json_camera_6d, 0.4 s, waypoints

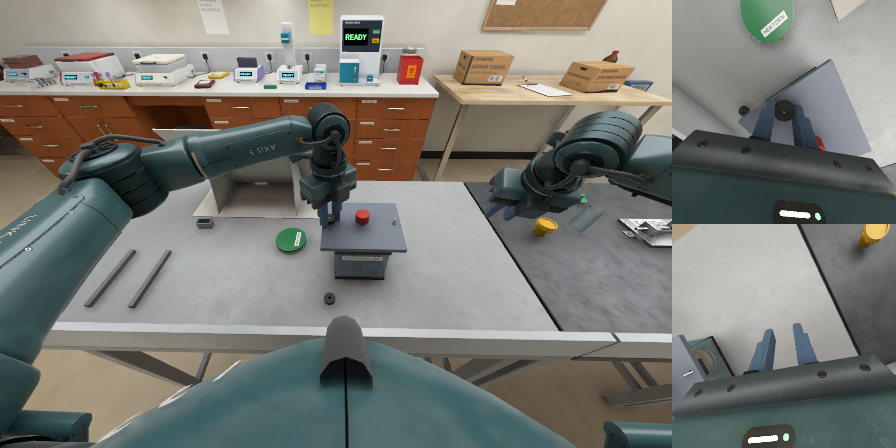R 344 -24 472, 11 35 93, 96 20 -19, 26. L -14 -12 514, 0 71 71, 76 -46 46, 25. Base. Camera 499, 0 -70 -71
{"right": {"position": [0.344, -0.024, 0.472], "rotation": [0.257, -0.914, 0.314, 0.960, 0.203, -0.194], "gripper": 0.026}, "left": {"position": [-0.014, -0.012, 0.514], "rotation": [-0.650, -0.537, 0.537, 0.760, -0.461, 0.458], "gripper": 0.025}, "base": [0.000, 0.000, 0.000]}

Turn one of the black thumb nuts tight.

{"right": {"position": [0.344, -0.024, 0.472], "rotation": [0.257, -0.914, 0.314, 0.960, 0.203, -0.194], "gripper": 0.026}, "left": {"position": [-0.013, -0.012, 0.515], "rotation": [0.146, -0.703, 0.697, 0.989, 0.106, -0.100], "gripper": 0.000}, "base": [0.000, 0.000, 0.000]}
